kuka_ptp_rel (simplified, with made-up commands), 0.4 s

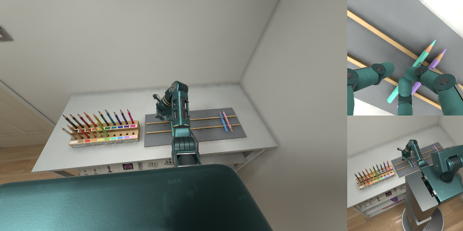R joints -88 47 65 40 -107 92, 39 551 89, 4 13 -99, 99 11 5, 12, tips 0 -25 152, 8 4 153, -8 5 153. Torso joints 569. Base. Head 85 52. Camera 37 75 717, 5 61 -79, 100 -9 0

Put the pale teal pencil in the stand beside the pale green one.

PTP_REL {A1 0.95, A2 3.88, A3 -11.39, A4 -5.71, A5 2.93, A6 0.68}
GRIP(11.6)
